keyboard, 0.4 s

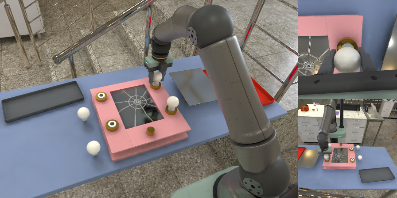R 88 660 778, 0 100 0, 90 -1 45, 46. Base. Camera 1626, 6 71 70, 100 -8 0

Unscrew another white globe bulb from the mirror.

> r1 s1 q24 x3
